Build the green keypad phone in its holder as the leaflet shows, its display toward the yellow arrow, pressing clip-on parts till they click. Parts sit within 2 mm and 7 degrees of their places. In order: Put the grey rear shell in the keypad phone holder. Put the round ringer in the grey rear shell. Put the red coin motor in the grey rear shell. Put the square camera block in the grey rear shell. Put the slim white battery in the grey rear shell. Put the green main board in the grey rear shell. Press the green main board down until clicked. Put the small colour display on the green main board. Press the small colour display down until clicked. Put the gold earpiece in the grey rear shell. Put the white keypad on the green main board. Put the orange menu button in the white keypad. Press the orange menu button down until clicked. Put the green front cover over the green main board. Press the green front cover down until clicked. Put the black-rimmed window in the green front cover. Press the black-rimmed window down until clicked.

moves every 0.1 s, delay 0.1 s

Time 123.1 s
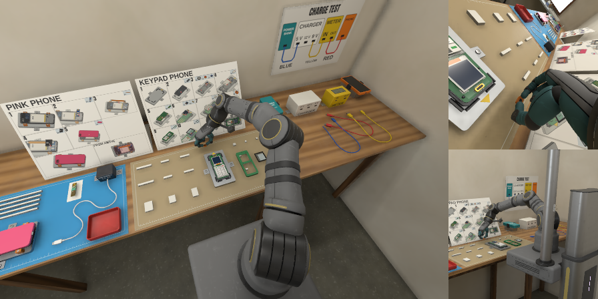C552 R481666380501600501407501463004t515527590i515550592m506537556e539592328

R533497446499503500500
R530500449
R527503455499502500500
R519506468
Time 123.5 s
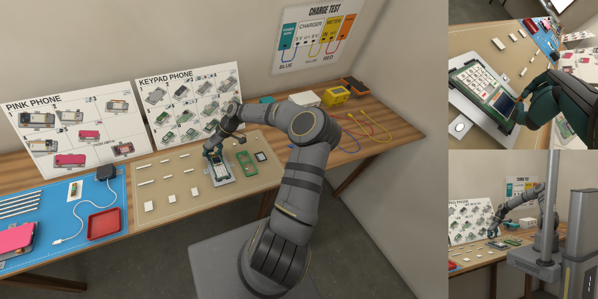C552 R490664365501600501406501465004t515527590i515550592m506537556e552579318

R512508481
R505507492
R501504497500500500500
hold
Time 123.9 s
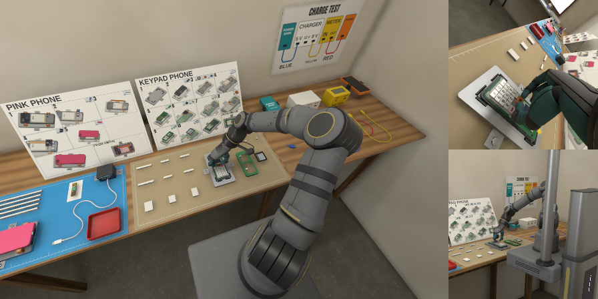C552 R496666355500600500406501467004t515527590i515550592m506537556e556575313

hold
hold
R501501501
R501503502499500501500
R501505502
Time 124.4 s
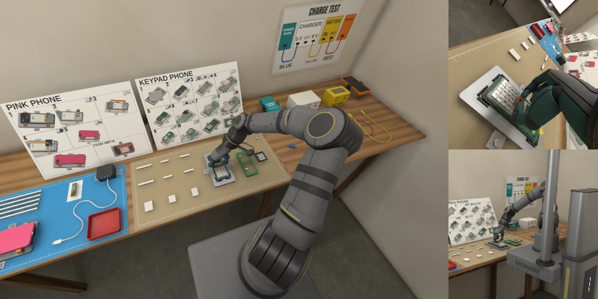C552 R496667354501600500406501467004t515527590i515550592m506537556e556575313

R500505501
hold
hold
hold
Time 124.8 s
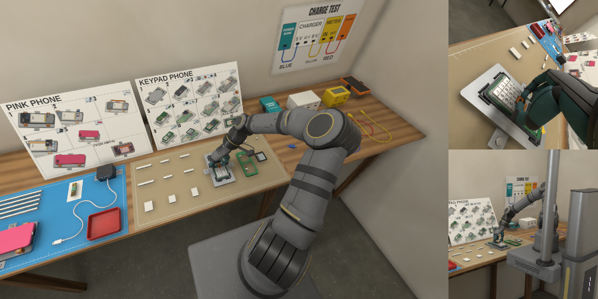C552 R496669355500600500406500467004t515527590i515550592m506537556e557577314

Rt500502499
Rt500501500i500499500
Rt500499500i500501500
Rt500498500i500502500
Rt500497500i500503500
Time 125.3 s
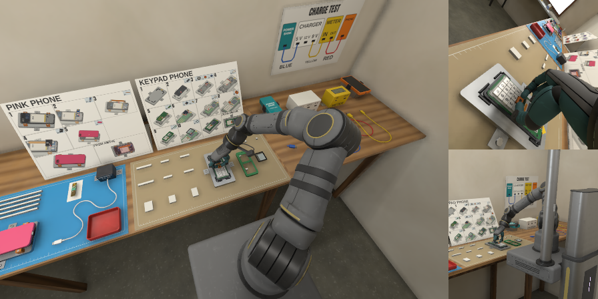C552 R496669355500600500406500467004t514527591i515550592m506537556e557577314

Rt500499500i500503500m500500501
Rm500500503
Rm500500505
hold
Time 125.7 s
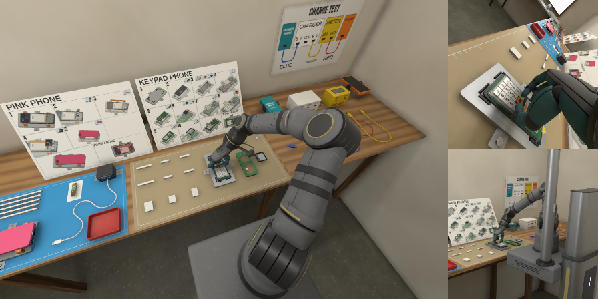C552 R496669355500600500406500467007t514525590i515553592m506536558e557577314

R500498500m500500503
R500496501
R500492502
R499490504
